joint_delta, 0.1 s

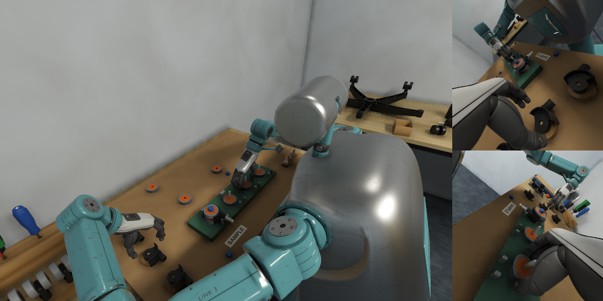R joints 91 40 -63 131 80 -74 9, 443 -48 49, 0 0 -100, 22 98 0, 43, tips 16 16 124, 21 75 126, 4 74 125. L joints 88 67 -49 91 117 -98 -71, 520 351 69, 0 0 -100, 14 99 0, 66, tips 15 -6 124, 21 -87 125, 4 -87 126. Torso joints 72. Base. Camera 79 534 630, 52 -67 -53, -81 -59 -4

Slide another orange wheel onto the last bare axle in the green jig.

R497501498501496502499485t501512498i500494499m501495499 L500500500500500500500501t500501500i500500500m500500500
